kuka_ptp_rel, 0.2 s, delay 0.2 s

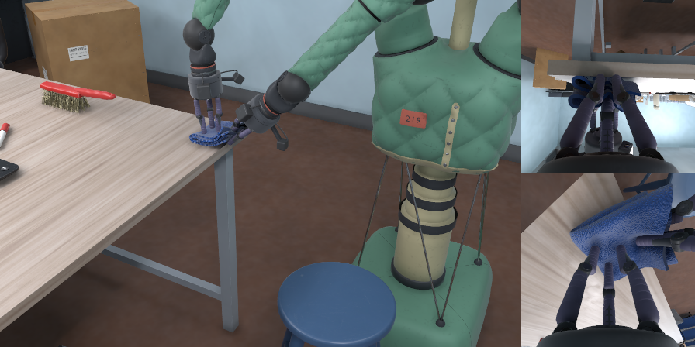R joints 45 25 23 88 -18 34 -31, 393 -519 778, 0 9 -100, 0 100 9, 30. L joints -45 67 41 46 68 19 -79, 398 -451 766, 0 -71 -71, 87 35 -35, 13. Torso joints 200. Camera 1494 237 1417, -75 -42 -51, -48 88 0

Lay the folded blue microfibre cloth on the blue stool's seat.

R: PTP_REL {A1 0.39, A2 -2.15, A3 -1.78, A4 -0.06, A5 1.47, A6 3.88, A7 -2.23}
R: GRIP(38.5)
L: PTP_REL {A1 0.96, A2 -6.53, A3 2.77, A4 3.96, A5 0.03, A6 0.31, A7 -0.95}
L: GRIP(7.3)
